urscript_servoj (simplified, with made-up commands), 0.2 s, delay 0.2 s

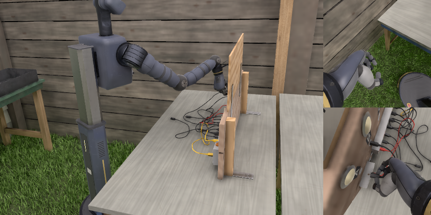R joints 50 8 -4 57 -10 -102 162, 686 -349 155, 64 -11 -76, -74 -35 -57, 2, tips 16 34 106, 19 57 109, 6 45 63, -10 43 56, -22 42 50. L joints -4 40 18 125 57 -100 28, 387 332 191, -26 -33 -91, -95 -8 31, 14, tips 17 -27 106, 17 -67 107, 7 -43 74, -10 -40 66, -21 -39 60. Torso joints 785. Base. Camera -826 -1468 828, 60 71 -38, 75 -66 -5
right: servoj([0.8699, 0.1330, -0.0651, 0.9909, -0.1708, -1.7719, 2.8342])
right: rq_move(250)
right: set_thumb([0.016, 0.034, 0.106])
right: set_index([0.019, 0.057, 0.109])
right: set_middle([0.006, 0.045, 0.063])
right: set_ring([-0.010, 0.043, 0.056])
right: set_little([-0.022, 0.042, 0.050])
left: servoj([-0.0614, 0.6975, 0.3150, 2.1757, 0.9947, -1.7398, 0.4887])
left: rq_move(219)
left: set_thumb([0.017, -0.027, 0.106])
left: set_index([0.017, -0.067, 0.107])
left: set_middle([0.007, -0.043, 0.074])
left: set_ring([-0.010, -0.040, 0.066])
left: set_little([-0.021, -0.039, 0.060])
set_torso([0.785])
set_base([0.000, 0.000, 0.0000])

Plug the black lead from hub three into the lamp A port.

right: servoj([0.9536, 0.1441, -0.0294, 0.8425, -0.1644, -1.7434, 2.8628])
right: rq_move(255)
right: set_thumb([0.019, 0.044, 0.101])
right: set_index([0.021, 0.045, 0.102])
right: set_little([-0.021, 0.041, 0.051])
left: rq_move(218)
left: set_middle([0.007, -0.044, 0.074])
left: set_little([-0.021, -0.040, 0.059])
set_base([0.000, 0.000, -0.0002])
